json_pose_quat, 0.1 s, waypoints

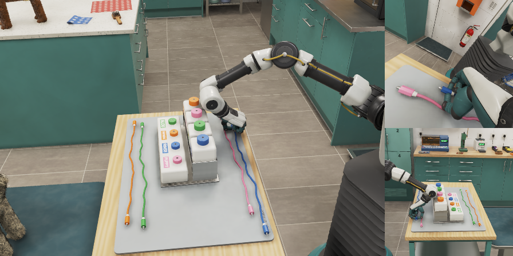R 412 -502 854, -7 -20 -98, -94 34 -1, 2, tips 18 32 106, 19 54 107, 6 44 71, -10 40 63, -21 39 58. Base. Camera 1056 600 1741, -32 -76 -57, -91 40 -3
{"arm": {"position": [0.412, -0.502, 0.854], "rotation": [0.085, 0.569, -0.815, 0.065], "gripper": 0.002, "thumb": [0.018, 0.032, 0.106], "index": [0.019, 0.054, 0.107], "middle": [0.006, 0.044, 0.071], "ring": [-0.010, 0.040, 0.063], "little": [-0.021, 0.039, 0.058]}, "base": [0.000, 0.000, 0.000]}

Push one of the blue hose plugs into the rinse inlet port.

{"arm": {"position": [0.410, -0.502, 0.853], "rotation": [0.086, 0.569, -0.816, 0.060], "gripper": 0.000, "thumb": [0.021, 0.057, 0.089], "index": [0.025, 0.029, 0.088], "middle": [0.006, 0.044, 0.069], "ring": [-0.010, 0.040, 0.061], "little": [-0.020, 0.040, 0.055]}, "base": [0.000, -0.001, 0.000]}
